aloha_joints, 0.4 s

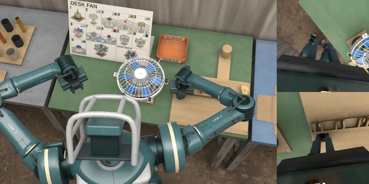R joints 81 71 -102 111 -101 72 55, 391 -340 16, 0 0 -100, -22 -98 0, 14. L joints 118 36 -106 111 -69 84 -91, 406 125 228, 1 1 -100, 33 -94 0, 29. Torso joints 381. Base. Camera -296 -85 1574, 43 -3 -90, -15 -99 -4
[2.057, 0.637, -1.855, 1.929, -1.211, 1.459, -1.587, 0.27, 1.407, 1.240, -1.782, 1.936, -1.754, 1.248, 0.951, 0.13, 0.381, 0.000, 0.000, 0.000]

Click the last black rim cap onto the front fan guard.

[2.057, 0.637, -1.855, 1.929, -1.211, 1.459, -1.587, 0.26, 1.464, 1.263, -1.736, 1.975, -1.704, 1.338, 0.915, 0.00, 0.381, 0.000, 0.000, 0.000]
